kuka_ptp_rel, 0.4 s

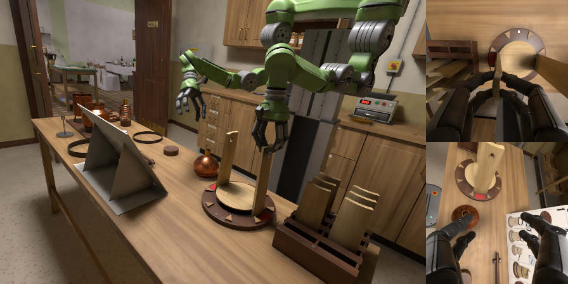R joints 26 -14 72 50 84 -126 23, 542 -250 273, 32 53 -78, 93 0 38, 83, tips 18 -50 147, 18 50 147, -18 50 147, -18 -50 147. L joints -13 0 82 19 42 -129 148, 547 109 250, -1 7 -100, -1 -100 -7, 5, tips 18 10 145, 18 -11 146, -18 -10 146, -18 10 146. Torso joints 783. Base. Camera 1134 391 484, -71 -61 -35, -68 72 11

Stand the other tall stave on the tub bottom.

L: PTP_REL {A1 0.01, A2 0.06, A3 -0.05, A4 -0.02, A5 0.00, A6 0.00, A7 -0.01}
L: GRIP(10.6)
L: SET_thumb({thumb_x -0.2, thumb_y 21.0, thumb_z 9.6})
L: SET_index({index_x 0.0, index_y -29.5, index_z 14.7})
L: SET_middle({middle_x 0.0, middle_y -30.6, middle_z 15.7})
L: SET_ring({ring_x 0.0, ring_y 29.8, ring_z 14.8})
